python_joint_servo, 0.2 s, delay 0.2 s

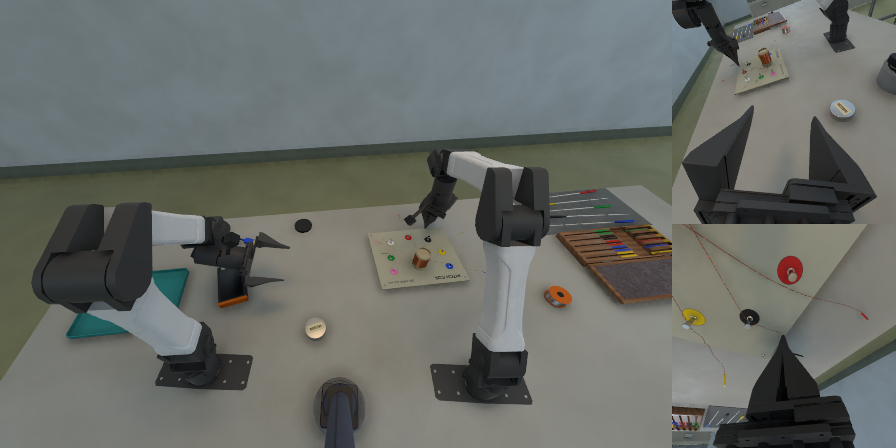R joints 4 38 74 59 98 44, 496 -264 26, 15 -12 -98, 66 75 1, 0. L joints -6 -1 141 45 19 58, 265 146 129, 6 -94 -33, -90 9 -42, 75. Camera -81 3 645, 68 3 -73, 4 -100 0
right.servo_j([0.064, 0.665, 1.298, 1.030, 1.703, 0.770])
right.gripper.move(0.000)
left.servo_j([-0.098, -0.015, 2.452, 0.794, 0.336, 1.013])
left.gripper.move(0.075)

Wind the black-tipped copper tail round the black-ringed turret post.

right.servo_j([0.072, 0.661, 1.303, 1.026, 1.711, 0.775])
